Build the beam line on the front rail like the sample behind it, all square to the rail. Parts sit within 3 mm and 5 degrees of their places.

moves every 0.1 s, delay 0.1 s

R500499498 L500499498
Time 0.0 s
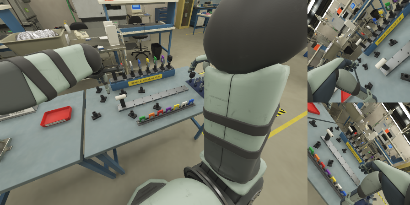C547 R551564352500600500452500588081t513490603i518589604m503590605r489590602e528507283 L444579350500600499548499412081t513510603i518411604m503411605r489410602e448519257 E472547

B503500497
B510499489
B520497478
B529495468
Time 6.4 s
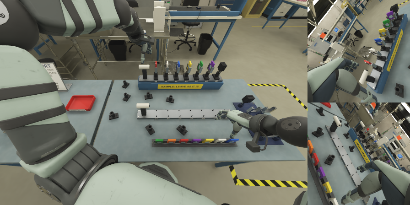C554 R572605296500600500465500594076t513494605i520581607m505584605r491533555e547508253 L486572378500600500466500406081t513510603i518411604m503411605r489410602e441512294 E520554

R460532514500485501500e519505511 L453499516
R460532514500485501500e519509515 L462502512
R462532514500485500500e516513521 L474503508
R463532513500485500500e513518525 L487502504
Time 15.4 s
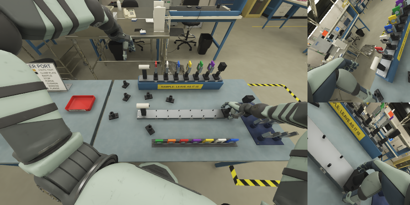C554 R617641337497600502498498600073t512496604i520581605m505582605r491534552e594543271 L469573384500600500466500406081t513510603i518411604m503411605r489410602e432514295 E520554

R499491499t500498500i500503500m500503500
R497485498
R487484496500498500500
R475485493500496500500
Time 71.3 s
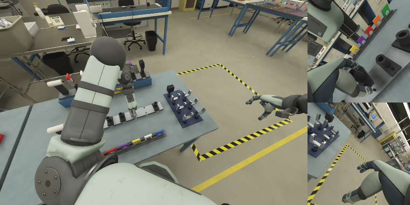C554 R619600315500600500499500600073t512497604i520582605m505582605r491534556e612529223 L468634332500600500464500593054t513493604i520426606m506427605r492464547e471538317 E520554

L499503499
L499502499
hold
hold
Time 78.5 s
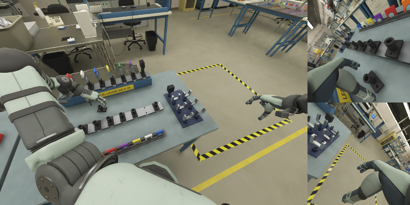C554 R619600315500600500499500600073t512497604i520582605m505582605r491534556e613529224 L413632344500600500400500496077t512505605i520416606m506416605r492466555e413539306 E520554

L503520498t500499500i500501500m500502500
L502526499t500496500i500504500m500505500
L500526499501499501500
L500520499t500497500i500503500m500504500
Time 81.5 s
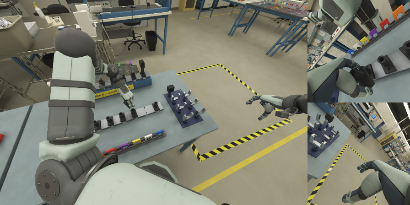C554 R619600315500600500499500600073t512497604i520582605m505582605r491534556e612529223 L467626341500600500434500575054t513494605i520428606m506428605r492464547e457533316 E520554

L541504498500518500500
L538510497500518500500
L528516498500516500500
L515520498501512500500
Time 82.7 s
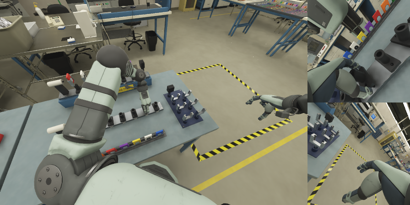C554 R619600315500600500499500600073t512497604i520582605m505582605r491534556e612529223 L487636340500600500464500593054t513494605i520428606m506428605r492464546e471543319 E520554

hold
hold
hold
L498500499
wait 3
L499505499499500501500
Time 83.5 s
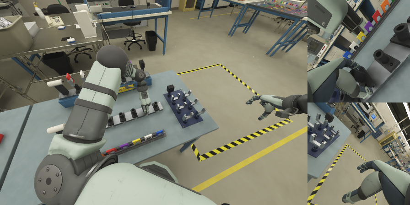C554 R619600315500600500499500600073t512497604i520582605m505582605r491534556e612529223 L487636340500600500464500593054t513494605i520428606m506428605r492464546e471543319 E520554

L499510499497501501500
L498511499
L498509499
L499505499
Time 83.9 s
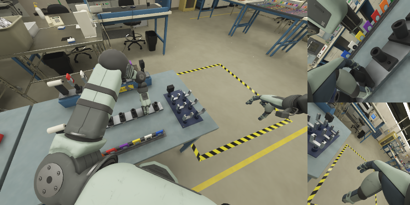C554 R619600315500600500499500600073t512497604i520582605m505582605r491534556e612529223 L487640340500600497465502594054t512494604i520428606m506428605r492464546e470548321 E520554

L499502499
hold
hold
Lt502489500
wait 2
L499501499500499501500
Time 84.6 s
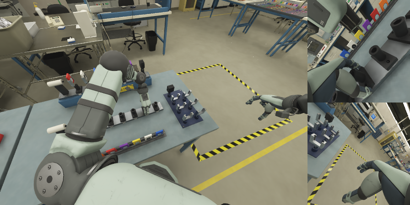C554 R619600315500600500499500600073t512497604i520582605m505582605r491534556e612529223 L487641340500600498465502594054t513494605i520428606m506428605r492464546e470548322 E520554

L499503499t501492500m500505499
L499503499500499501500t500497500i500501500m500502500
Lt500501500i500499500m500499500
hold
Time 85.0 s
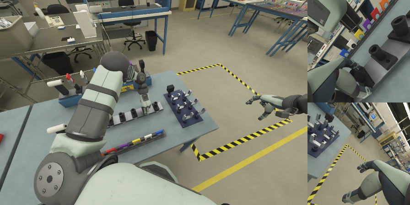C554 R619600315500600500499500600073t512497604i520582605m505582605r491534556e612529223 L487642340498600498464502593055t513495605i520427606m506428605r492464546e470549322 E520554

L498500499t500501500i500499500m500499500
Lt500501500i500499500m500499500
Lt500503500i500497500m500497500
Lt500506500i500493500m500492500r500501503
Lt500506500i500493500r500501504
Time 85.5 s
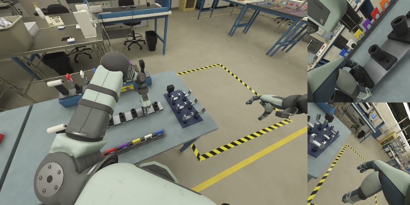C554 R619600315500600500499500600073t512497604i520582605m505582605r491534556e612529223 L487642340498600498463502593063t513499605i520423606m506423605r492464547e470549322 E520554

L499498498r500501504
L499492498t500502500r500501505
L499488499r500501505
L499491499
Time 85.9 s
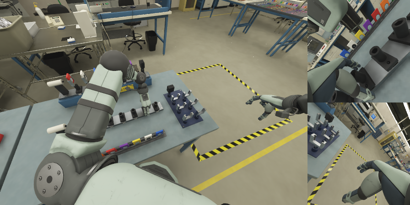C554 R619600315500600500499500600073t512497604i520582605m505582605r491534556e612529223 L487640340498600498463502593072t513503605i520419606m506418605r492466553e470547321 E520554

hold
Lr500500501
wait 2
L499499499t500501500i500498500m499499500r500501501
Lt500503499i499496499m499497500r500502513
Lt500506499i498494499m498494500r499491534
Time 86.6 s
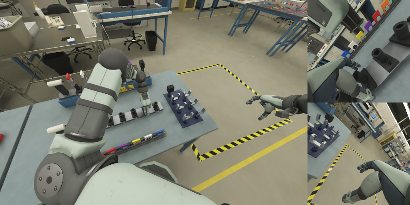C554 R619600315500600500499500600073t512497604i520582605m505582605r491534556e612529223 L487639340498600497463502593074t513504605i520417606m505418605r492467556e470546321 E520554

Lt500506499i498494499m498493500r497458545
Lt500505499r498444533
Lr499453513
Lm500499500r500480500
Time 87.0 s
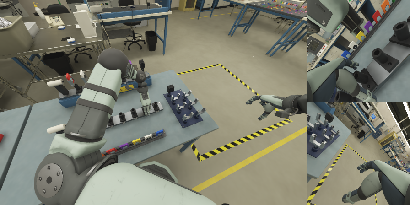C554 R619600315500600500499500600073t512497604i520582605m505582605r491534556e612529223 L487639340498600497463502593081t512510603i518412605m503411605r489425604e470546321 E520554

Lr500492498
L500498499t500493502i500502501m500502500r500500499
L505491497t500490502i500505501m500506500r500504500
L513484495501501500500t500487501i500509501m500509500r500509500
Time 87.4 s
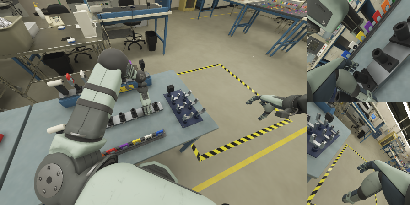C554 R619600315500600500499500600073t512497604i520582605m505582605r491534556e612529223 L487638340498600497463502593081t512508604i518413605m503412605r489413602e470545320 E520554

L525479491502502500500t500488500i500510500m500510500r500511500
L536477487503502500500t500491500i500510500m500511500r500511500
L542478485503502500500t500491500i500510500m500511500r500511500
L544479484503502500500t500494500i500510500m500511500r500511500
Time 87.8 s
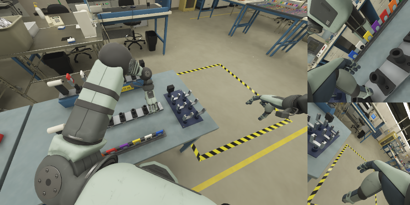C554 R619600315500600500499500600073t512497604i520582605m505582605r491534556e612529223 L500629336498600501466498594057t513494605i518426606m503424605r489426602e478538314 E520554

L545481485503502500500t500495500i500510500m500511500r500505500
L545482485503502500500t500496500i500503500m500505500r500505500
L544483485503502500500i500504500m500505500r500503500
L545483485503503500500t500497500m500502500r500503500
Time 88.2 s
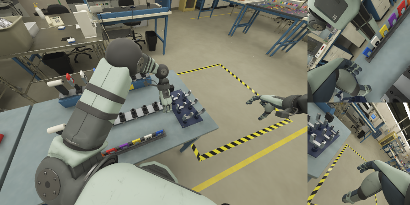C554 R619600315500600500499500600073t512497604i520582605m505582605r491534556e612529223 L519621330497600505469494595040t513488605i518435606m503435605r490434602e485535308 E520554

L545485485503503500500t500500499m500501500
L545488485503502500500t500494499i500504499m500502499
L545492485503502500500t500498500i500500499m500501500
L541497486503502500500i500499500
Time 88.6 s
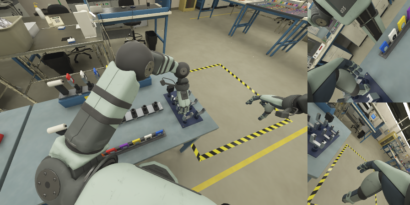C554 R619600315500600500499500600073t512497604i520582605m505582605r491534556e612529223 L537616325497599510472490596036t513486604i518438606m503437605r490436602e490536306 E520554

L528505490
L515510494502501500500
L505508497
hold
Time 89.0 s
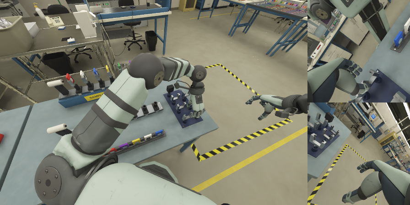C554 R619600315500600500499500600073t512497604i520582605m505582605r491534556e611529223 L550618321496599513475486596034t513484605i518437606m503437605r490436602e497542305 E520554

L498500499
hold
hold
L496510499500501500500
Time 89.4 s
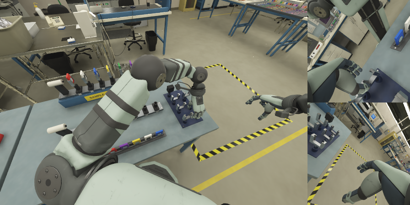C554 R619600315500600500499500600073t512497604i520582605m505582605r491534556e612529223 L551618321496599513475486596034t513484605i518437606m503437605r490436602e497542305 E520554

L494521499500502500500t500498500i500502500m500502500r500502500
L495527498500502499500t500495500i500506500m500505500r500505500
L497528499t500495500m500505500r500505500
L498522499t500498500i500502500m500501500r500505500
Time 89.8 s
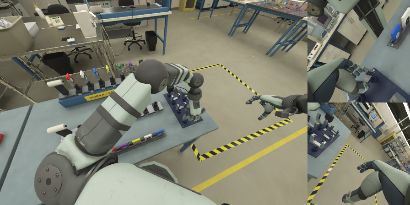C554 R619600315500600500499500600073t512497604i520582605m505582605r491534556e612529223 L549629320497599513477486596027t513481605i518441606m503441605r490440602e500547305 E520554

L499514499t500493498i500504499m500502499r500507500
L499507499t500497500i500504500m500503500r500502500
Lt500496500i500505500m500505500r500504500
Li500504500m500504500r500503500
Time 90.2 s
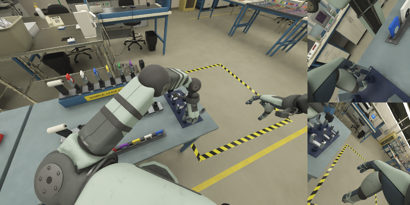C554 R619600315500600500499500600073t512497604i520582605m505582605r491534556e612529223 L549633320497599513477486596019t513476604i518445605m503444605r490445602e501549305 E520554

Lt500497500m500504500
Lt500497499i500503499m500501499
Lt500492498i500505499m500501499r500505500
Lt501490497i500507498m500502499
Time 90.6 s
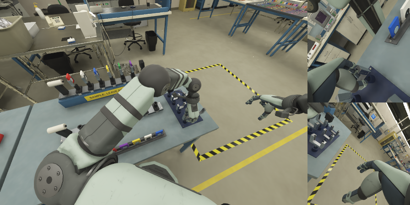C554 R619600315500600500499500600073t512497604i520582605m505582605r491534556e612529223 L549633320497599514477486596014t513474604i518448605m503447604r490449602e501549305 E520554

hold
L498498499i499507498r500503499
L498491499t501491498
L498482499
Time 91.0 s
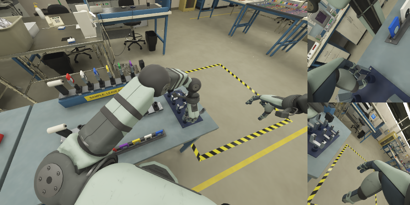C554 R619600315500600500499500600073t512497604i520582605m505582605r491534556e612529223 L549632320497599513477486596013t513473604i518448605m503448604r489451602e500548305 E520554

L494474499500498500500t500490497m500502500
L486472497500495500500
L470475496500490500500i500508498e481461492
L456481495500486500500e471453490
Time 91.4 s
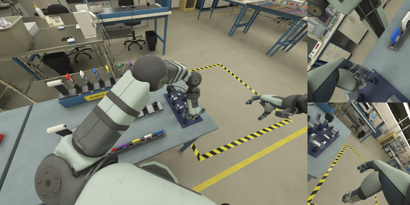C554 R619600315500600500499500600073t512497604i520582605m505582605r491534556e611529223 L543622320496599513469486594012t513473604i517448605m503449605r489451602e495536302 E520554

L447486494500484500500e466457491
L444489494499484500500e468465489
L444492494499484500500e473472488
L444493494500484500500e474475487
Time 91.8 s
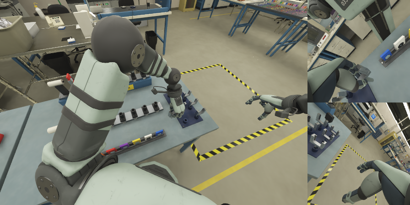C554 R619600315500600500499500600073t512497604i520582605m505582605r491534556e612529224 L521617318493599512448487584012t513473604i518448606m503449605r489451602e482520296 E520554

L444494493500484500500
L444495493500483500500
L444496494499484501500e479486490
L443496494499484501500e480489491
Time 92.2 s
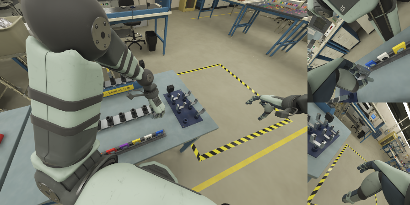C554 R619600315500600500499500600073t512497604i520582605m505582605r491534556e612529224 L497615315491599510429486569012t513473604i518448606m503449605r489451602e471511291 E520554

L443496495500484500500e477490492
L444496495500484500500
L444497494500483501500
L443497494500483501500
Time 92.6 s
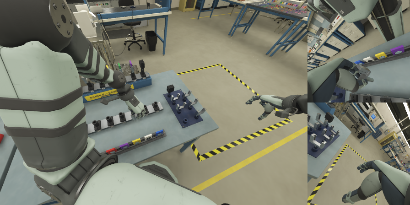C554 R619600315500600500499500600073t512497604i520582605m505582605r491534556e612529224 L473613313489599507414486549012t513473604i518448606m503449605r489451602e460507287 E520554

L443497494499484500500e477497498
L443498494499484500500e488502506
L444498494500484501500e495506512
L444498495500484501500e492508516
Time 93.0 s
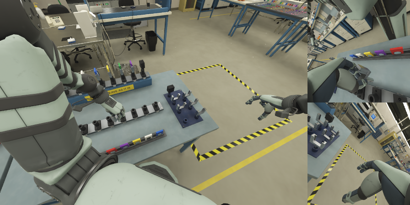C554 R619600315500600500499500600073t512497604i520582605m505582605r491534556e613529224 L450613311487599504405487527012t513473604i518448606m503449605r489451602e454507288 E520554

L443497495500483501500e478507511
L442498494500483500500e470507509
L443499493500484500500t499490497m500503498e467509508
L443499494500484501500e464510504
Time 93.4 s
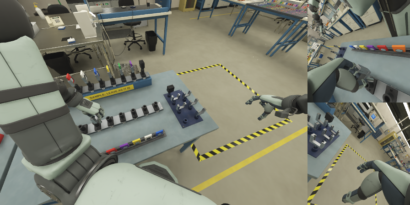C554 R619600315500600500499500600073t512497604i520582605m505582605r491534556e613529224 L426612309487599501401487503012t513473604i518448606m503449605r489451602e442510292 E520554

L444499495500483501500e463512503
L447500494500484500500e462513501
L457503494499487500500e468513501
L468505496500491500500e477513503
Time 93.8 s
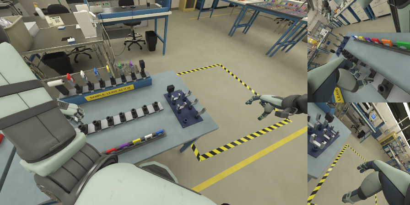C554 R619600315500600500499500600073t512497604i520582605m505582605r491534556e613529224 L406612307487599498402487483012t513473604i518448606m503449604r489451602e430514293 E520554

L483506498500495501500
L495506499
L501504499
L501503499
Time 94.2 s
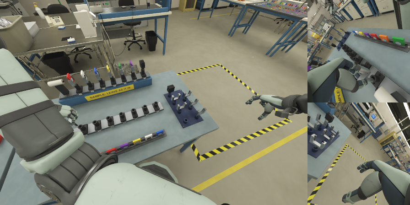C554 R619600315500600500499500600073t512497604i520582605m505582605r491534556e613529224 L399615306487599496404486476012t513473604i518448606m503449604r489451602e423518294 E520554

hold
L500501499
hold
hold
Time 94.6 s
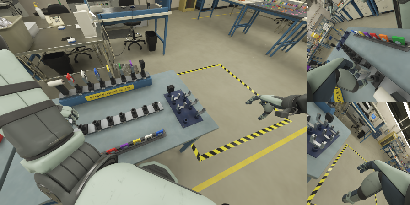C554 R619600315500600500499500600073t512497604i520582605m505582605r491534556e613529224 L399616306487599496404486476012t513473604i518448606m503449604r489451602e423518294 E520554

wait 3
L501499499
hold
Lt499491497i500508497m500502499
hold
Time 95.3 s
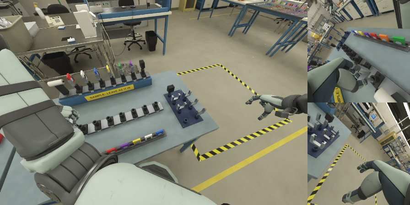C554 R619600315500600500499500600073t512497604i520582605m505582605r491534556e613529224 L400616306487599496404486476012t513474604i518449606m503449604r489451602e423518294 E520554

hold
L501504500500499497500
L502509501499498495500
L501511500
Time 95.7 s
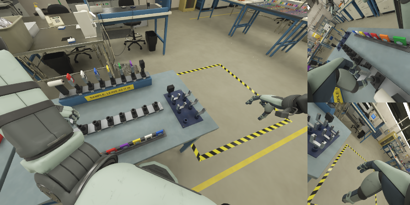C554 R619600315500600500499500600073t512497604i520582605m505582605r491534556e612529224 L400618307490599495404490475012t512474604i518450605m503450604r489451602e420520294 E520554

L500509499
L500505499
hold
L500500499
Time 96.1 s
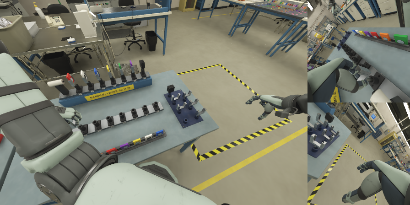C554 R619600315500600500499500600073t512497604i520582605m505582605r491534556e613529224 L400620307491599495404490475012t512474604i518450605m503450604r489451602e419521295 E520554

Lt501489497i499506498m500501500
hold
hold
L502508499500497501500
L503515498500495503500
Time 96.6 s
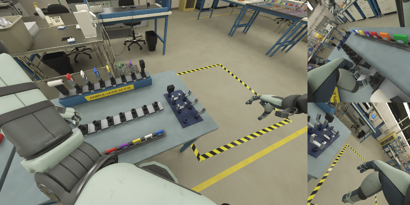C554 R619600315500600500499500600073t512497604i520582605m505582605r491534556e613529224 L400621307491599495404490474012t512474604i517449605m503449604r489451602e419522296 E520554

L502516498
L501512499501498501500t500492498i500505498
L500507499t500497500i500502500m500501500r500501500
L500502499500500500500t500501500i500499500m500499500r500499500
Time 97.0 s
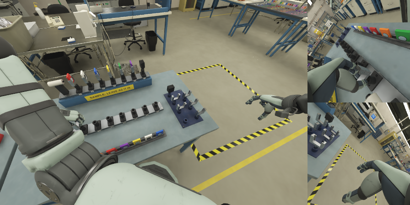C554 R619600315500600500499500600073t512497604i520582605m505582605r491534556e613529224 L401627307489599495406488470012t512474604i517449605m503449604r489451602e418525298 E520554

L500500499
Lt500501500i500499500m500498500r500498500
Li500499500m500498500
Lt500503500i500497500m500496500r500497500
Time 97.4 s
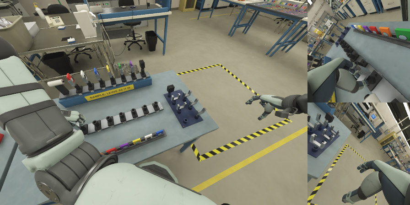C554 R619600315500600500499500600073t512497604i520582605m505582605r491534556e613529224 L401628307489599495405487470016t512476604i517448605m503448604r489450602e418525298 E520554

Lt500506500i500492500m500493501r500492500
Li500493500r500491500
L500491499m500495501r500492500
L500481499
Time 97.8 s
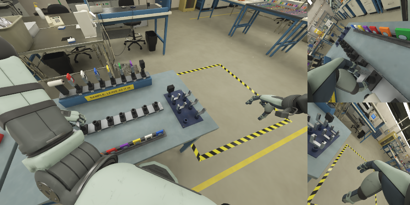C554 R619600315500600500499500600073t512497604i520582605m505582605r491534556e613529224 L401628307489599495405488470026t512481605i517441605m503442605r489443603e418525298 E520554

L500469498
L501462498
L501467499
L500476499t501500500
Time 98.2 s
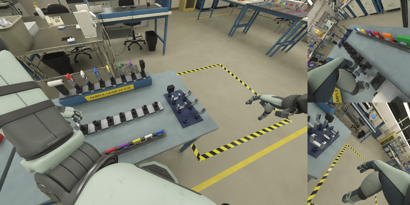C554 R619600315500600500499500600073t512497604i520582605m505582605r491534556e613529224 L401614307488599495405487470030t512482604i517440605m503440605r489439603e424516292 E520554

L499488499
L499496499
hold
hold
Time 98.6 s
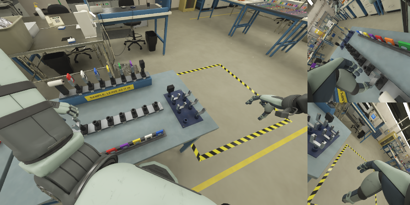C554 R619600315500600500499500600073t512497604i520582605m505582605r491534556e613529224 L401610307489599495405488470030t513482604i517440605m503440605r489439603e425515291 E520554

hold
B499500504
B497500512
B495500522
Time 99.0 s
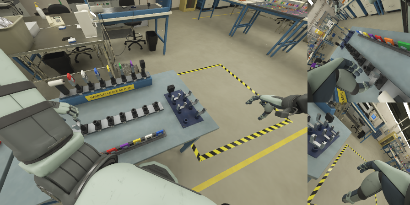C554 R619600315500600500499500600073t512497604i520582605m505582605r491534556e612529224 L401610307488599495405487470030t513482604i517440605m503440605r489439603e424515290 E520554

B494501531
B492501540
B490501548
B488501556
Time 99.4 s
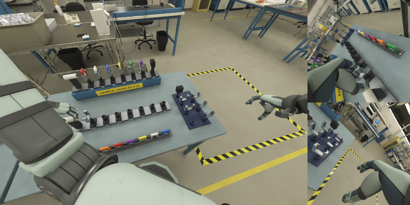C554 R619600315500600500499500600073t512497604i520582605m505582605r491534556e612529223 L401610307489599495405487470030t513482604i517440605m503440605r489439603e424515290 E520554

B486501563
B485501568
B484501573
B484500576
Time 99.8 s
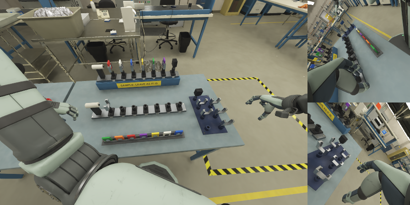C554 R619600315500600500499500600073t512497604i520582605m505582605r491534556e613529224 L401610307489599495405488470030t513482604i517440605m503440605r489439603e424515291 E520554

B483500580
B482501581
B482501583
B482501582
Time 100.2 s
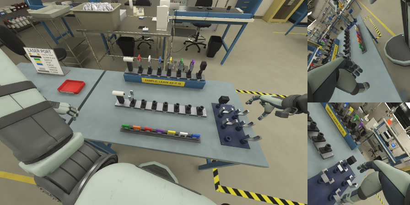C554 R619600315500600500499500600073t512497604i520582605m505582605r491534556e612529224 L401610307489599495405488470030t513482604i517440605m503440605r489439603e424515290 E520554

B483501580
B483501577
B484500574
B486500568
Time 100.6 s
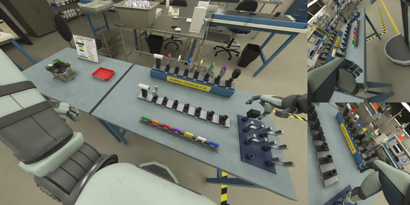C554 R619600315500600500499500600073t512497604i520582605m505582605r491534556e613529224 L401610307489599495405488470030t513482604i517440605m503440605r489439603e425515291 E520554

B487501562
B488501555
B489501548
L500499499 B492501540
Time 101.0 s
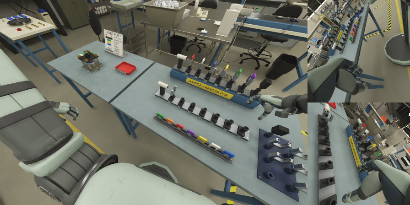C554 R619600315500600500499500600073t512497604i520582605m505582605r491534556e613529224 L401610307489599495405488470030t513482604i517440605m503440605r489439603e425515291 E520554

B494501531
B495500522
B497500513
hold
